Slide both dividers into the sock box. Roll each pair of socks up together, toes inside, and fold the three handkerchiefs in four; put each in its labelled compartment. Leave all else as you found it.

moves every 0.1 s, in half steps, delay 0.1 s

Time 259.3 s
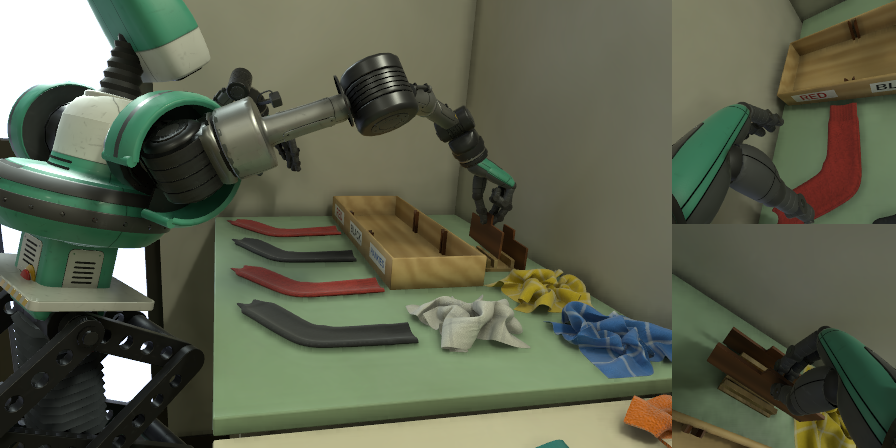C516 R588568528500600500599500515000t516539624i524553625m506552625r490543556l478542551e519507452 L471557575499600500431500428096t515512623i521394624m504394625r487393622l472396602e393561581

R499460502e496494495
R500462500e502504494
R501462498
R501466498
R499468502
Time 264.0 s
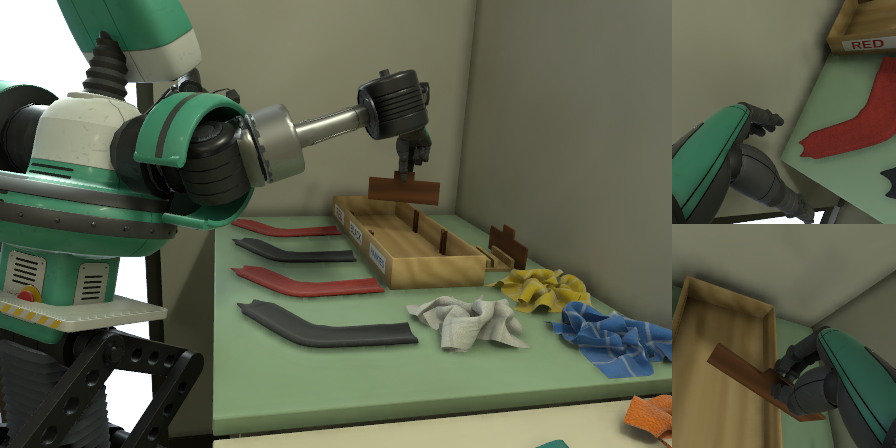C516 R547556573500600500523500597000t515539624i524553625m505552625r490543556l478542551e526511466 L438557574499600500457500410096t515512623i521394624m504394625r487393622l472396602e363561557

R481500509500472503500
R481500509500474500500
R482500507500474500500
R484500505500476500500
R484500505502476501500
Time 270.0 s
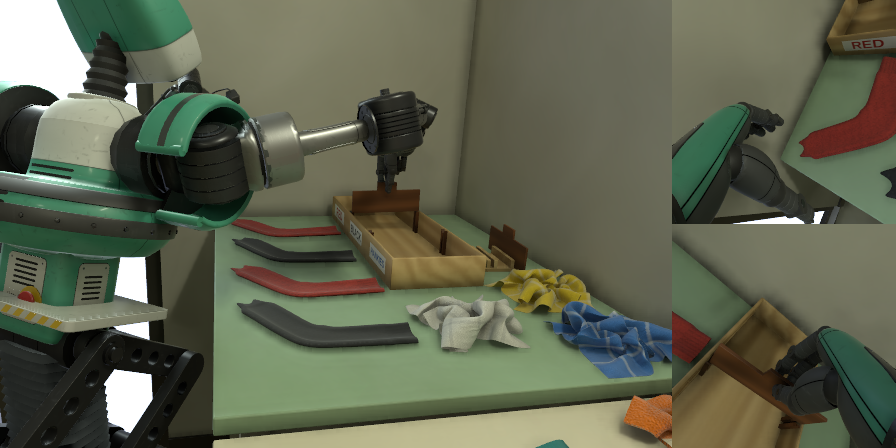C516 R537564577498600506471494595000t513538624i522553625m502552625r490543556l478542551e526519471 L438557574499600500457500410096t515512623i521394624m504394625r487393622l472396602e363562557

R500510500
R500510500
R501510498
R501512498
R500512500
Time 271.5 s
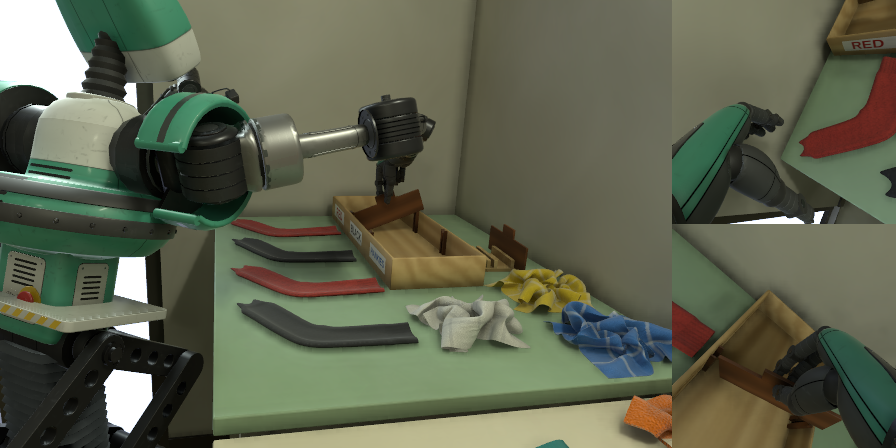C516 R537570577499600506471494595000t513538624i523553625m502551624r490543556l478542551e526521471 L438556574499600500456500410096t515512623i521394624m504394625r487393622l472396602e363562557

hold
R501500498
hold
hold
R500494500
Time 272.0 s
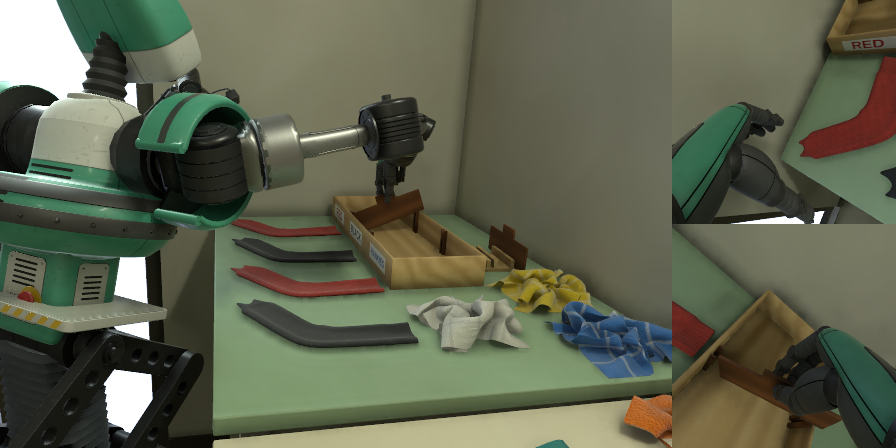C516 R537570577499600506471494595000t513538624i523553625m502551624r490543556l478542551e526521471 L438557574499600500457500410096t515512623i521394624m504394625r487393622l472396602e363562557

R500486500
R500480500
R500476500500500503500
R500476500
R500474500
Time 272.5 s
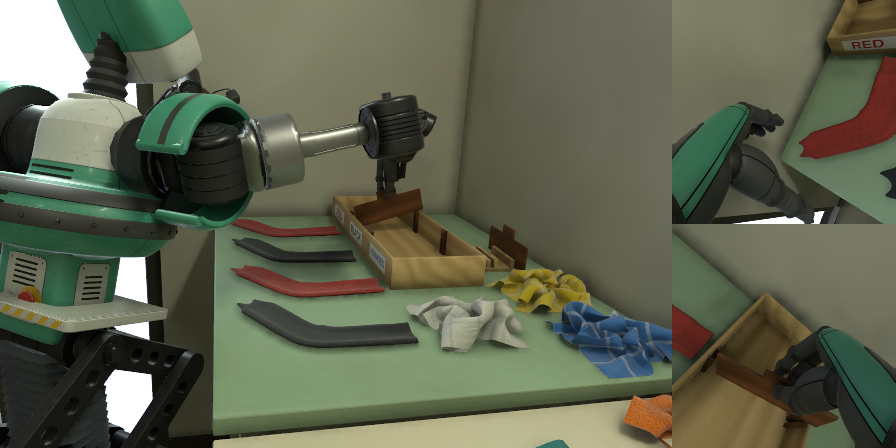C516 R537567577498600506471494595000t513538624i523553625m502552625r490543556l478542551e526520471 L439557574499600500456500410096t515512623i521394624m504394625r487393622l472396602e363562557

R500474500
R500472500
R498472499
R497472500
R497474500
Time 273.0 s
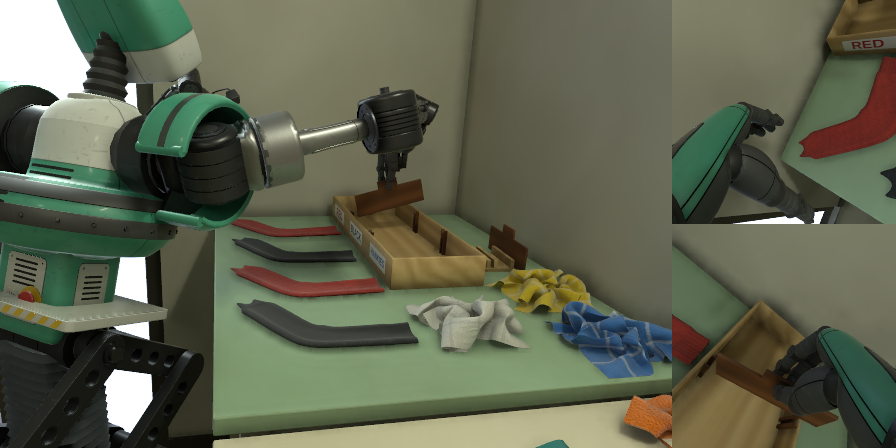C516 R537561577498600506471493595000t512538624i523553625m502552625r490543556l478542551e526518471 L438557574499600500456500410096t515512623i521394624m504394625r487393622l472396602e363562557

R497476500
R494480498
R487486498
R481492496
R478496493
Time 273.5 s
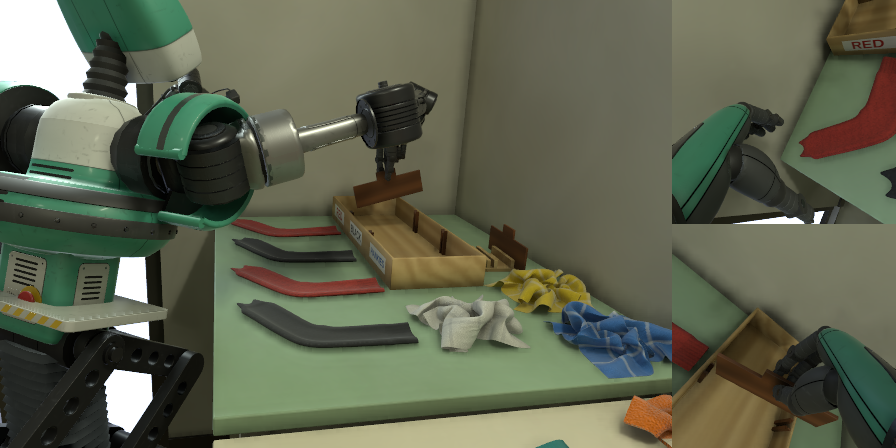C516 R536556577498600506471493595000t512538624i523553625m502552625r490543556l478542551e525516471 L438557574499600500456500410096t515512623i521394624m504394625r487393622l472396602e363562557

R478498493
R479500495
R482504497t502527488i498486494m503485492
R487508498
hold
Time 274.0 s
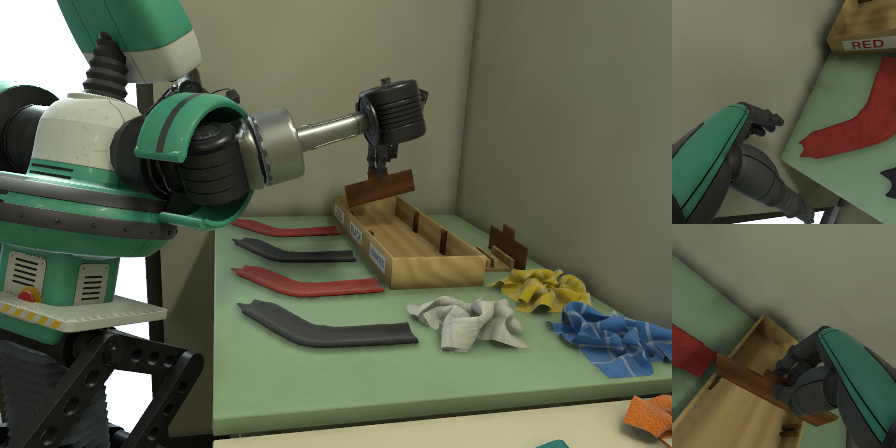C516 R531556576498600506471493595000t513538624i523553625m503552625r490543556l478542551e526514468 L438557574499600500457500410096t515512623i521394624m504394625r487393622l472396602e363562557

R498504499
hold
hold
hold
R504500501499502504500
R509504502498506506500t503527488
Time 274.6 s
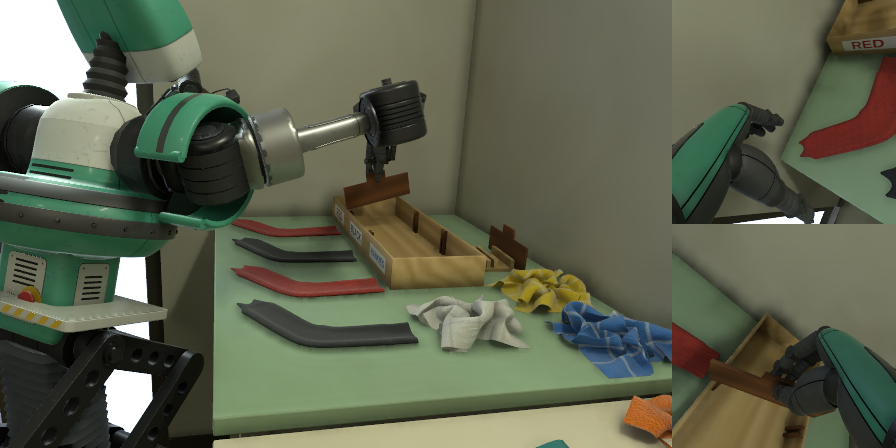C516 R530557575498600506471493595000t513538624i525551624m504553626r490543556l478542551e526515468 L438557574499600500457500410096t515512623i521394624m504394625r487393622l472396602e363562557

R513508502497508508500
R515510503498510509500
R515508503498510509500
R515508503498510509500
R515508503497510510500t504527488
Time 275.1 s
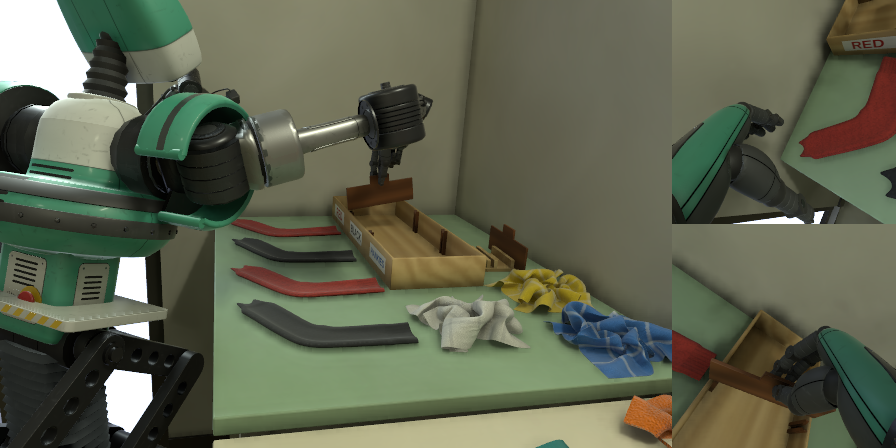C516 R533559576491599505478493597000t513538624i525551624m504552626r490543556l478542551e526516469 L438557574499600500457500410096t515512623i521394624m504394625r487393622l472396602e363562557

R516508502497510510500
R515506503497508508500
R512506504498508506500
Rt504528487i495487493
R503502500
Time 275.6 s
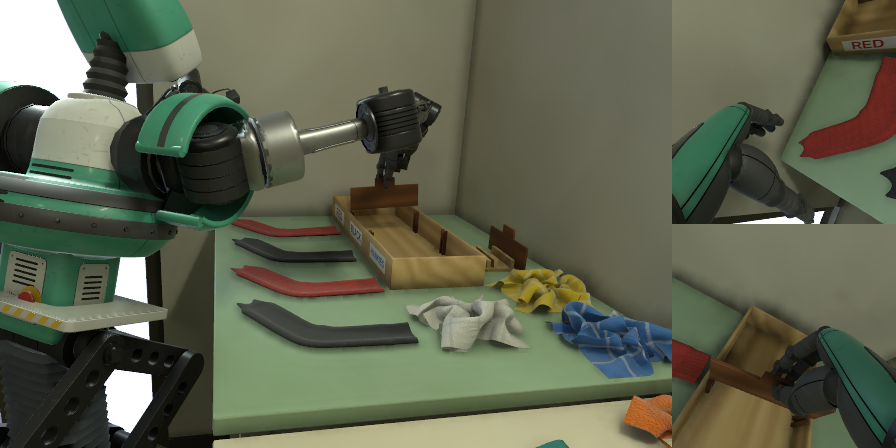C516 R536561577484599503486494599000t513538624i525551624m504552626r490543556l478542551e525518472 L438557574499600500457500410096t515512623i521394624m504394625r487393622l472396602e363562557

hold
hold
hold
hold
R500498500500498500500
R500498500500496500500
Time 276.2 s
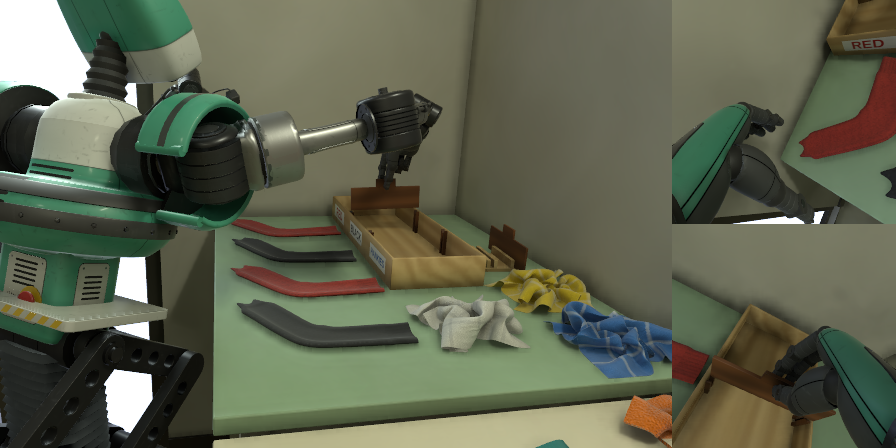C516 R537562577483599504487494599000t513538624i523552624m504552626r490543556l478542551e525518472 L438557574499600500457500410096t515512623i521394624m504394625r487393622l472396602e363562557

R500500500500494500500
Rt505528487i497487494m501484490
R499502502500496500500
R497504500
R498508499m500485491
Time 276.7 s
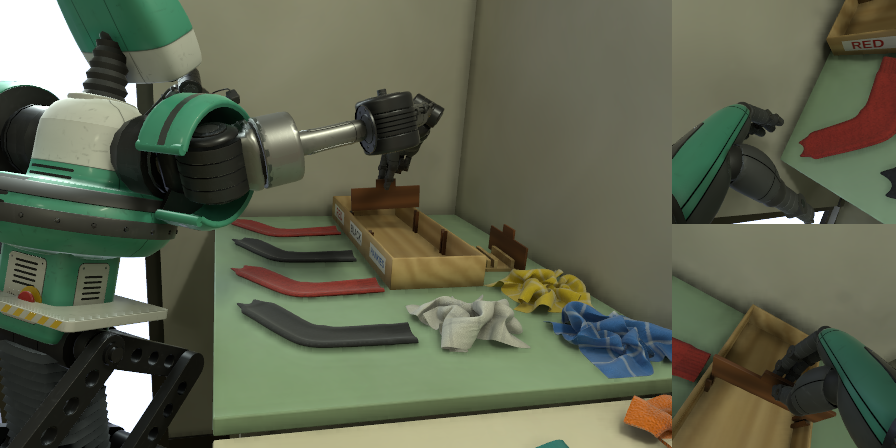C516 R537562577483599503483494598000t514538624i523552625m505552625r490543556l478542551e525519473 L438557574499600500457500410096t515512623i521394624m504394625r487393622l472396602e363562557

R501510498
R501510498499500502500
R500508500500500503500m499486492
R500506500500500503500
R502506501500500503500
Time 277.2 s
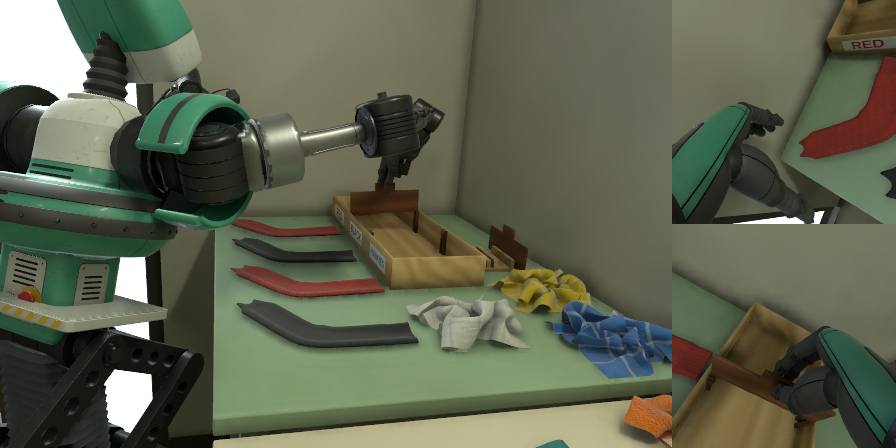C516 R537564577482598503483494598000t515538624i523552625m507552625r490543556l478542551e525520474 L438557574499600500457500410096t515512623i521394624m504394625r487393622l472396602e363562557

R500508500m498487492
R500506500499500502500
hold
Rm499485491
hold
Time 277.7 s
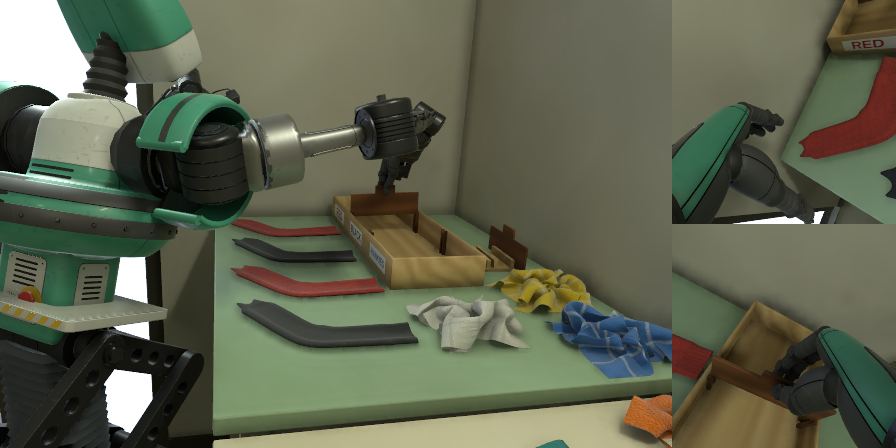C516 R537566578481598502483494598000t514538624i523552625m505552625r490543556l478542551e525521475 L438557574499600500457500410096t515512623i521394624m504394625r487393622l472396602e363562557

hold
R501502498i497487494m498487492
R500504500500500503500
R500508500m499485491
R501508498i498488495m501483490
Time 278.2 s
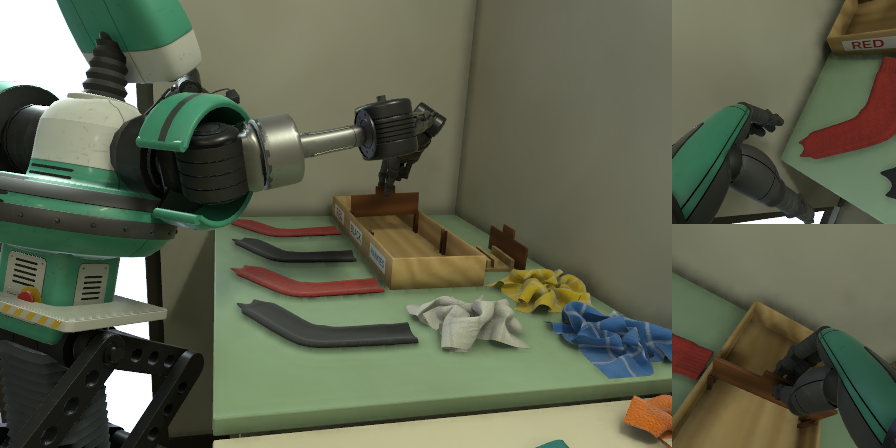C516 R537566578480598502483494598000t513538624i522552625m503552625r490543556l478542551e525522475 L438557574499600500457500410096t515512623i521394624m504394625r487393622l472396602e363562557

R504510498
R503510500499500502500
R500510500m498486492
R498510499
R498508499
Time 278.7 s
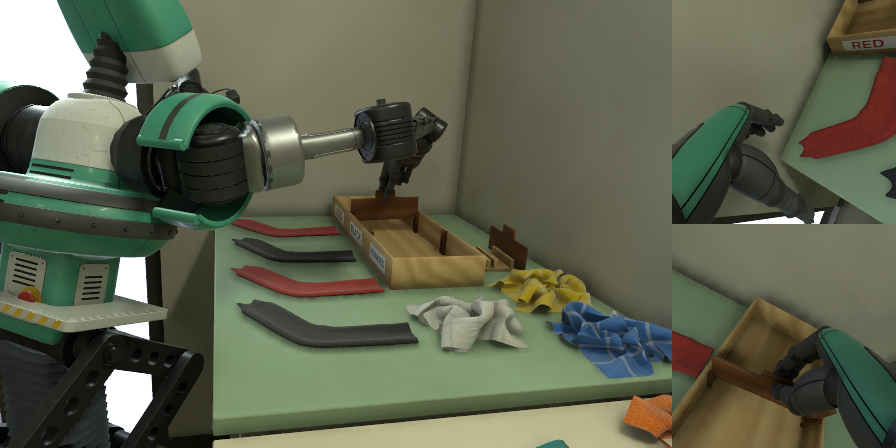C516 R537569578479598502482494598000t515538624i522553625m507552625r490543556l478542551e525523475 L438557574499600500457500410096t515512623i521394624m504394625r487393622l472396602e363562557

R500510500
R500510500m499485491
R500510500
R501510498
R501510498
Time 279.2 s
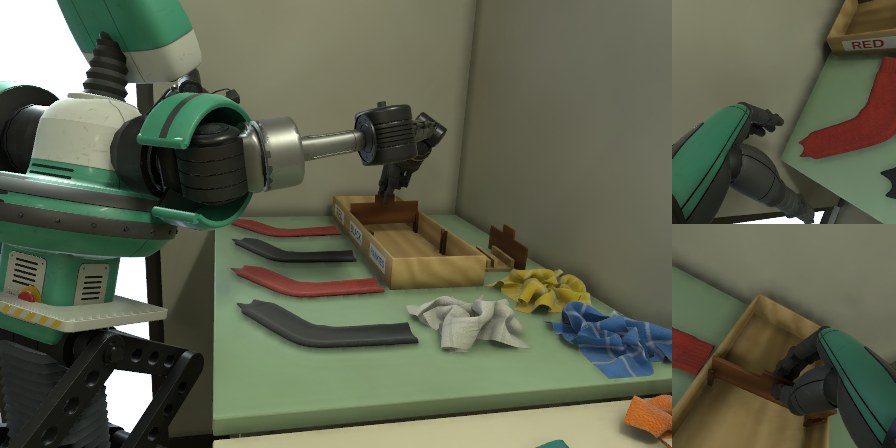C516 R537572578479598502482494598000t515538624i522553625m506553625r490543556l478542551e525524475 L438557574499600500457500410096t515512623i521394624m504394625r487393622l472396602e363562557

R500512500
R498512499
R498510499
R500508497
R500510500
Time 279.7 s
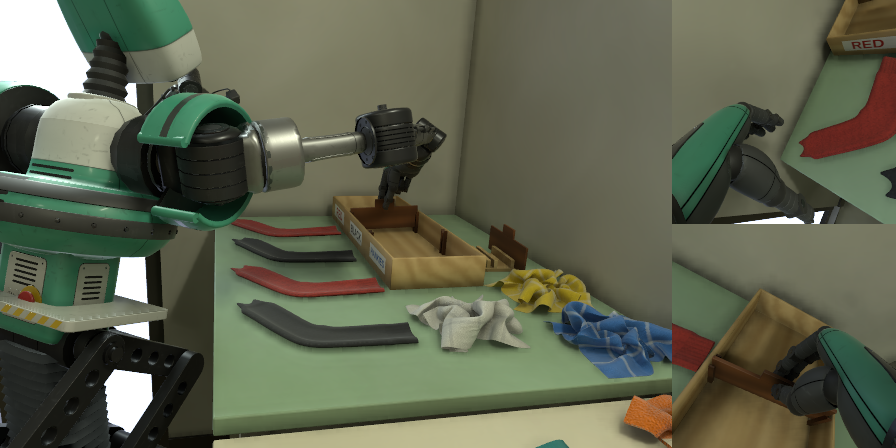C516 R537575577479598502483494598000t514538624i522553625m506553625r490543556l478542551e525525475 L439557574499600500457500410096t515512623i521394624m504394625r487393622l472396602e363562557

R500510500
R498510499
R498508499
R498508499
R498508499
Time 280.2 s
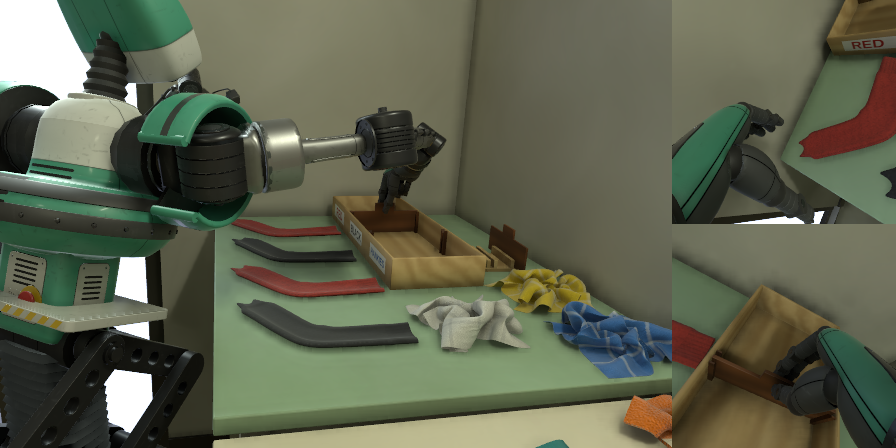C516 R537577577479598502483494598000t514538624i522553625m506553625r490543556l478542551e525526475 L439557574499600500457500410096t515512623i521394624m504394625r487393622l472396602e363562557

R498506499
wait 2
R498504499t502514495i500494498m499492496
R498500499t500501500i500500501m500499500
Rt500499500i500501500m500501500
Rt500499500i499501500m500501500
Rt500499499i499502499m500502499
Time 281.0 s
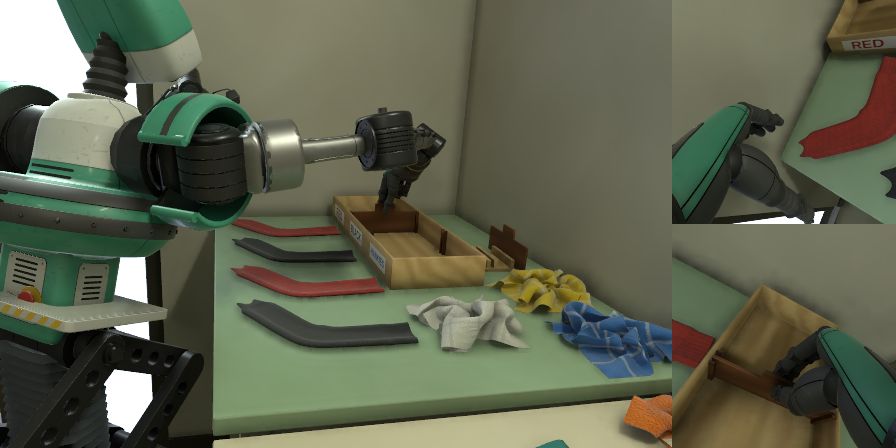C516 R537577577479598502483494598002t514537625i522554626m506554626r490543556l478542551e525527475 L438557574499600500457500410096t515512623i521394624m504394625r487393622l472396602e363562557

Rt500498499i500503499m500503499
Rt501492500i500509500m500510500r500500503l500498503
Rt501490500i501511500m500512500r500499504l500499503
Rr500497505l501498505
Rt500497500i501505500m500504500r500498505l501500503
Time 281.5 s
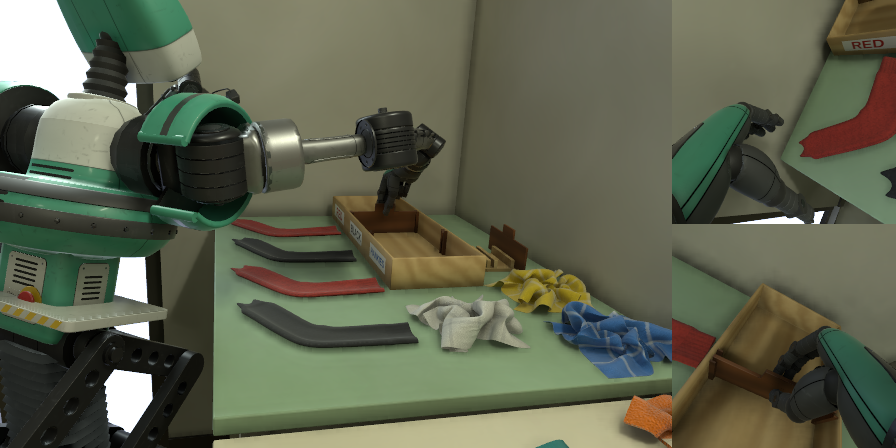C516 R537578577479598502483494598018t515529624i522562625m506564625r490542559l478541553e525527475 L438557574499600500457500410096t515512623i521394624m504394625r487393622l472396602e363562557

Rr500500504l500500503
R500486500500502497500r500501503l500500502
R499462502498506489500r500500502
R498446499496510482500i501500500r500500502l500500501
R500442497495512479500l500500501
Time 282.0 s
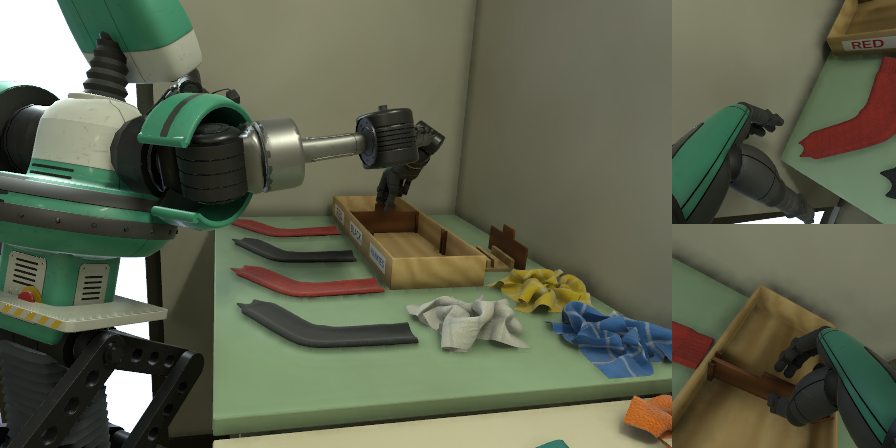C516 R537575577482598501484496599026t515526624i523567625m506568625r490541564l478540557e525524474 L439557574499600500457500410096t515512623i521394624m504394625r487393622l472396602e363562557

R507456490496514482500r500500501
R519468484497520490500
R529484477498524496500
R535492473498526499500l501499501
R537496470498528499500
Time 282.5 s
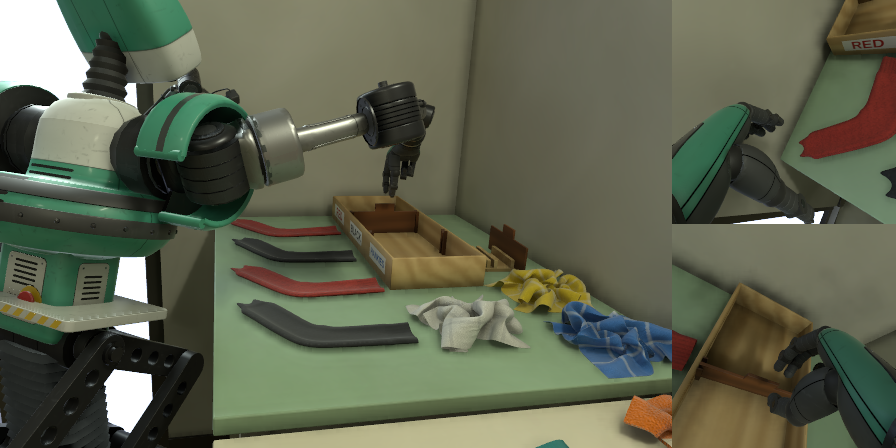C516 R541565575493600500499500600026t515526624i524567625m506568625r490541566l478540558e526515469 L438557574499600500456500410096t515512623i521394624m504394625r487393622l472396602e363562557

R539496467498530499500
R541496465498530499500
R541498465498528499500
R542498467500530497500
R543498465500530497500
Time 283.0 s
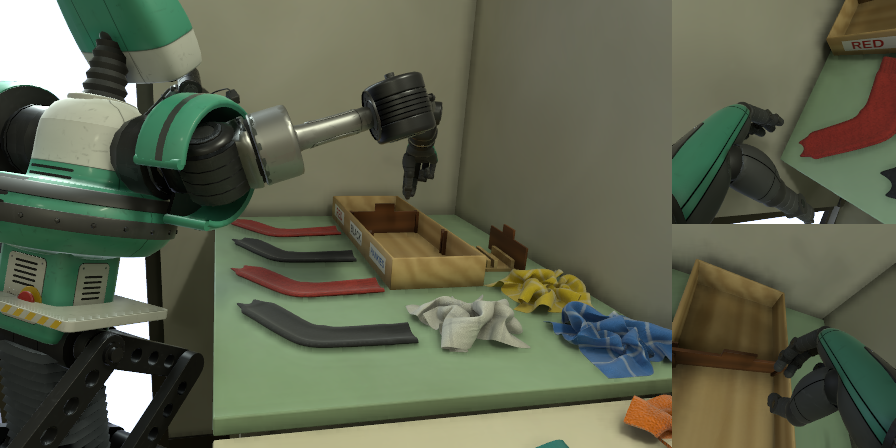C516 R551564567494600501524501597026t515526624i524567625m506568625r490541566l479539559e528512461 L438557574499600500457500410096t515512623i521394624m504394625r487393622l472396602e363562557

R546498464498532499500
R545498463498532499500
R546498464497532498500
R545496463497532498500
R545496463497532498500
